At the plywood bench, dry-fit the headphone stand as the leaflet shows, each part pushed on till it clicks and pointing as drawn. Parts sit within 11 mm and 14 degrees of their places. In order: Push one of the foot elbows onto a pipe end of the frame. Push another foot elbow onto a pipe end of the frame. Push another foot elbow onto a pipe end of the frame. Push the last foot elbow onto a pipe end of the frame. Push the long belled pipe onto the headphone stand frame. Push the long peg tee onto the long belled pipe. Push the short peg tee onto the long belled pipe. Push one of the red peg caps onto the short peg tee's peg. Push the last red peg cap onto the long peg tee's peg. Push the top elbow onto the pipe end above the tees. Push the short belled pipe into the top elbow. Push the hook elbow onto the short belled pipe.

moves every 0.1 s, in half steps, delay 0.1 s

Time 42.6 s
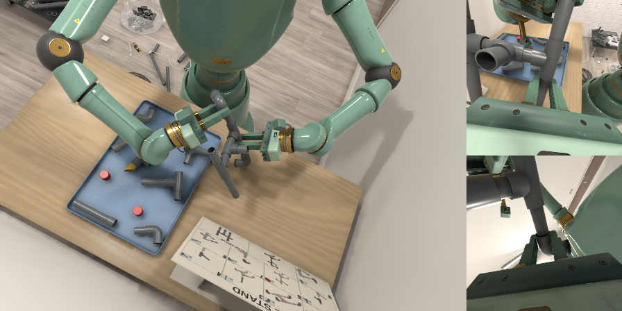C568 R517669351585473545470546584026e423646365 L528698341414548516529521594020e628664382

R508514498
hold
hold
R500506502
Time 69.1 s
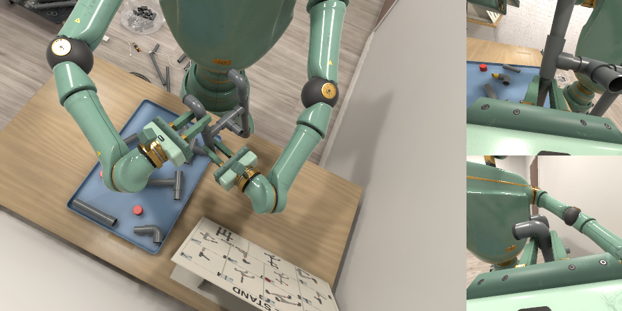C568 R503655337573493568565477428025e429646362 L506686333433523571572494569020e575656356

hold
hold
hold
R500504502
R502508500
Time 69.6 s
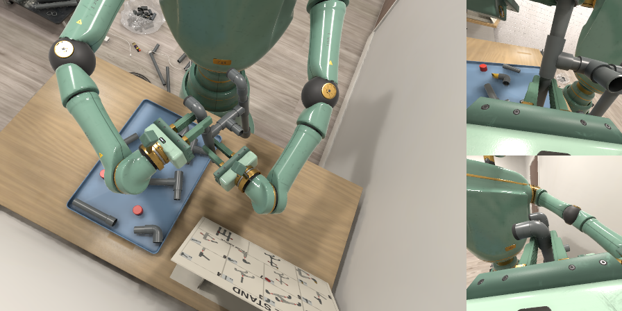C568 R503655337573493568565477428025e429646362 L506686333433523571572494569020e575656356

R502512500 L500500500
R504512499 L500498502
R504514499498500500500 L498492502502500500500
R504514501 L498488502504500501500
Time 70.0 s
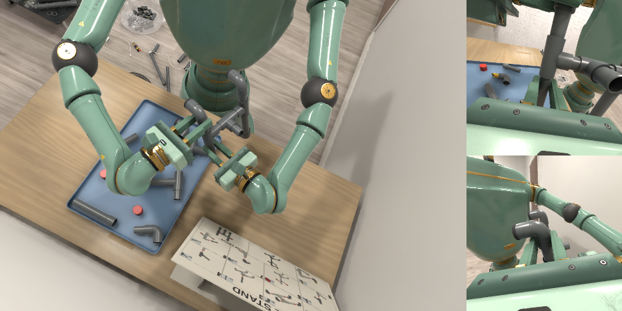C568 R504658337573493568565477428025e430648362 L506686333433523571572494569020e575656356

R504514501497502503500 L497484503
R504516501 L495480503505500505500
L495478503
hold
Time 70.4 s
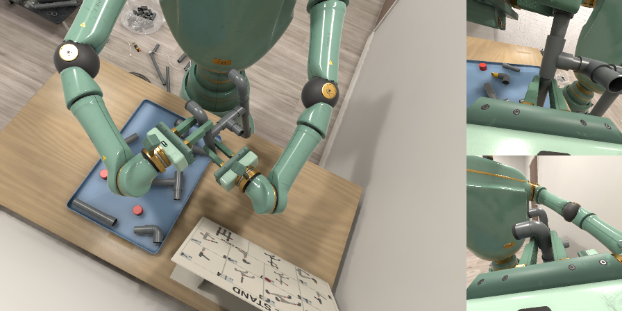C568 R504659337573494568565476428026e431648362 L507686333434523571572493569020e575656356

R500506502498500502500 L497488503503500503500
R498498502500500500500 L497498503500500502500
R499496504 L498500502500500500500
R499494504 L500502500
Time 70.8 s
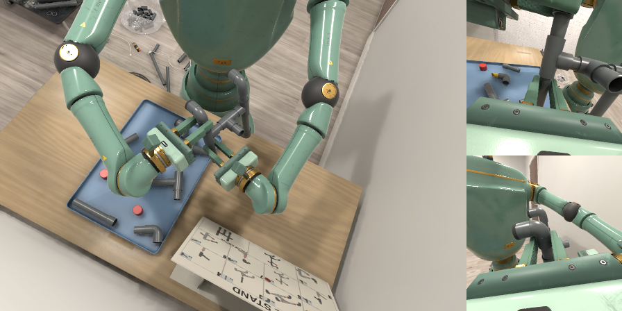C568 R504659337573494568565477428025e431648362 L506686333433523571572494569020e575656356

hold
hold
hold
R500496502
R500498502500500500521 L500500502
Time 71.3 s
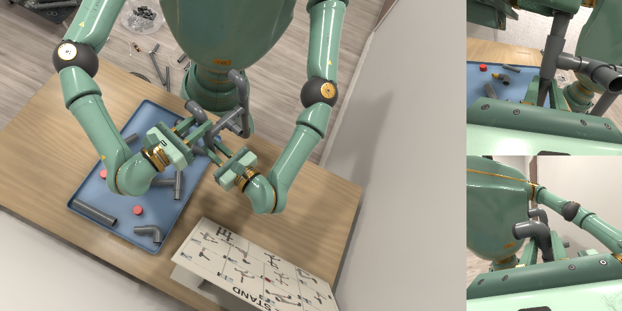C568 R504659337573494568565476428025e430648362 L506686333434523571572494569020e574655356

R500500502
L500496502
hold
R498498500
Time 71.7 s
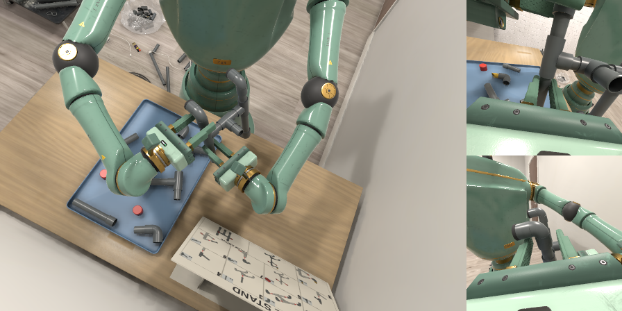C568 R504659337573494568565477428046e430648362 L506686333433523571572494569020e575656356

R491498496
R481498488500500500487
R469500480
R461502480497500503500
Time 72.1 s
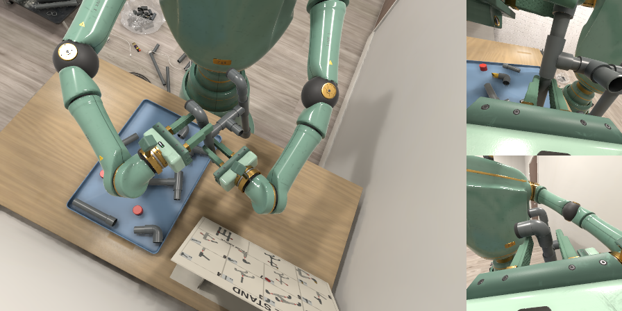C568 R501659335573494568565477428033e431647362 L506686333433523571572494569020e575656356

R462512494488498511500 L504498501504500499500
R466526513478498521500 L511500502509498496500
R469546535467498536500 L523502503523494491500
R467560546455498547500e422454529 L537504502536490486500
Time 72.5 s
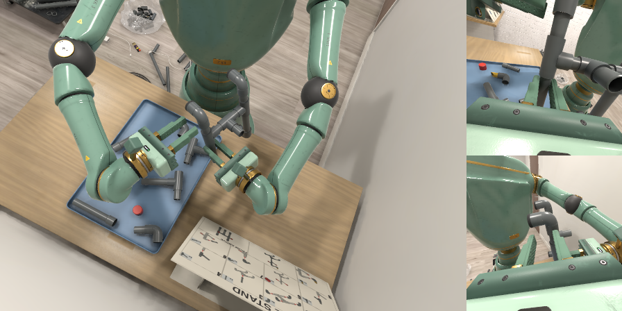C568 R493663335572510568568476431033e424643364 L508687333433521571571489570020e576657357

R470572550450498552500 L547506502545486482500
R472578549448498554500 L553508501551484481500
R477586546446496555500 L557508500551484481500
R481590543446496555500 L555508500551486481500
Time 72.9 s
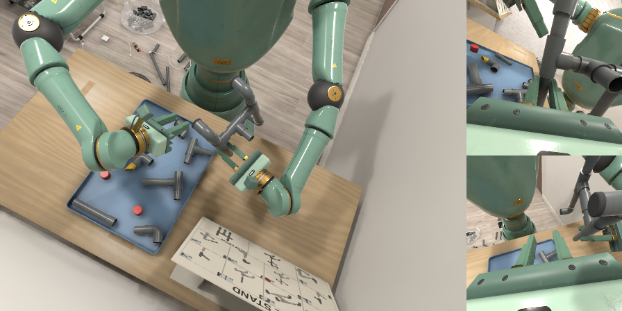C568 R488677344561553559577480439033e413636369 L517688333428508569561460568020e582660358

R487594544447496557500 L553508501549486481500
R492596541446496555500 L547508500544486484500
R500596537448496552500 L535504499530490489500
R506596536450498552500 L520502500519494494500
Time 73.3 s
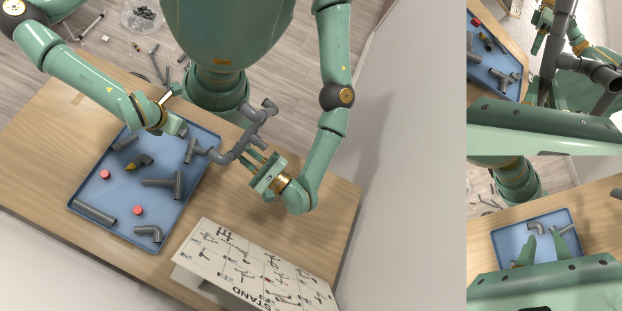C568 R485697352529590532585491447033e409631372 L528690332421495561547430554020e592665362

R508578527458498542500 L508500500
R508556519468498530500 L504500501502500500500
R504530509483500516500 L500498502
R501510504493500506500
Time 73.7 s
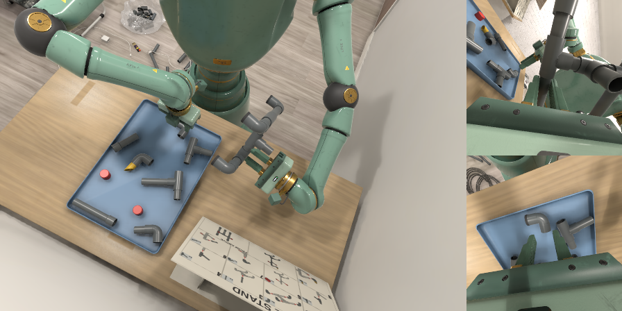C568 R487715358498600501587502450033e422632364 L531691332420492559543424549020e595666363

hold
hold
R500508500
R500522498500502500500
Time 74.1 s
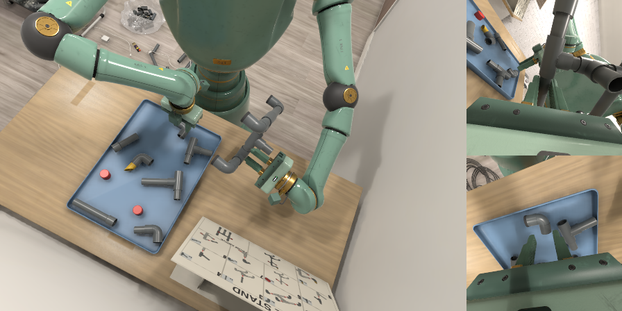C568 R486716359497600499587502450033e422632364 L531691332420492559543424549020e595666363

R500540498
R499552496 L498498500502500500500
R498554498
R498544500 L500498502
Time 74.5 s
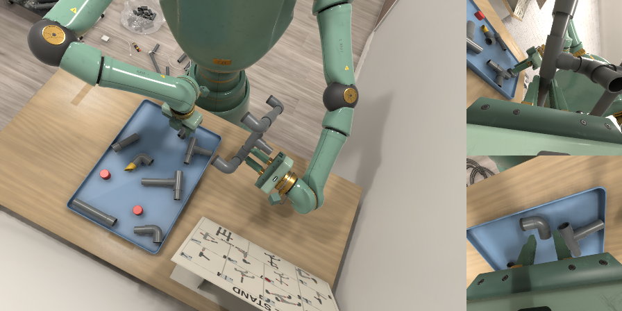C568 R486724358497600500586503450033e424637363 L531691332420492559543424549020e595666363

R498528502
R500514502
R500506500
hold
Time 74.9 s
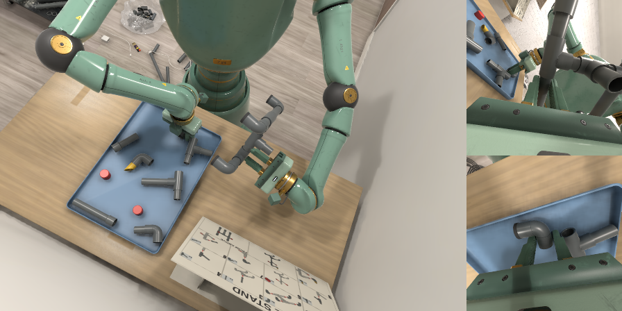C568 R486731358497600499586502450033e425641363 L531691332420492559543424548020e595666363

hold
R500498500500502500467
hold
hold
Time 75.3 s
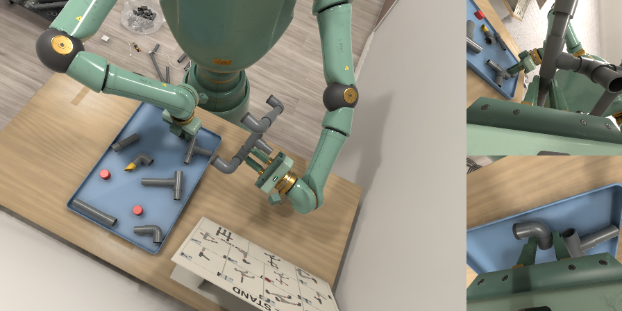C568 R486731358497600499586502449026e425641363 L531691332420492559543424548020e595666363

hold
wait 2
R500486502 L505496497507496496500
R500472502 L513492493515494493500
R500450502 L522488489528490488500
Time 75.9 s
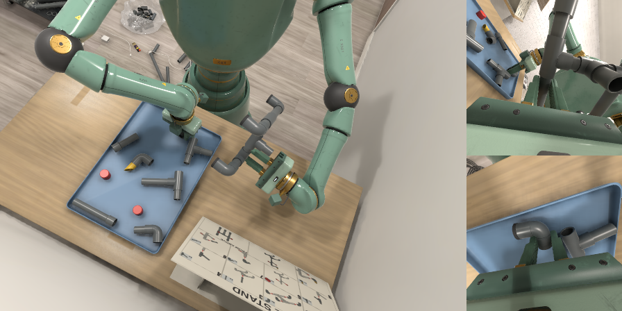C568 R486729358497600499586502449025e424641363 L531691331418492557541421546020e596666363

R502432502 L529486483542486485500
R514424497504500491500 L533486481549482481500
R531426491511500477500 L533488481549482479500
R556426484520500461500 L529490483549482479500
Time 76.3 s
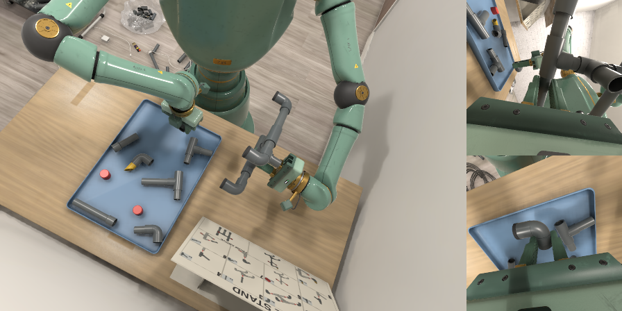C568 R488715357502600501586499449025e422633364 L537688327411487545525406522020e603667366

R578422475527502445500 L525492484549482481500
R596414469533504434500 L523494485551480481500
R599410466534504431500 L522496487549480481500e555484525
R601408466532502430500 L518498490549482479500e550480524
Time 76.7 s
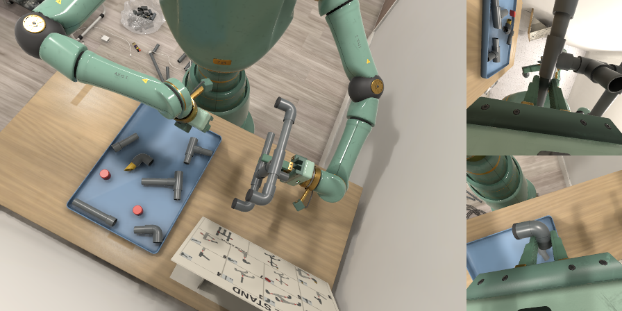C568 R508696351546586523579473444025e417638367 L543687323404488524507402483020e618666373

R601408468532504430500 L516500490549482479500
R601408468534504429500 L512502491549482479500
R603408467534504429500 L511506494549482479500
R600414468532504432500 L507508494547482482500
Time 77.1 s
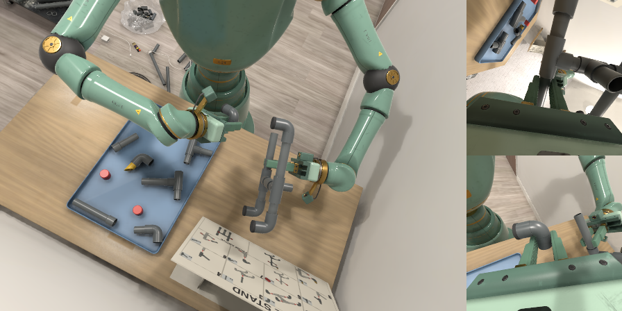C568 R529676344580546539559453434025e427651365 L546688321400499509497415447020e627661378

R590422472530504438500 L505508497547482482500
R569448477523504454500 L502510500547484480500
R543476481514504470500 L500510502543484481500
R524506480507504484500 L498510502533486485500
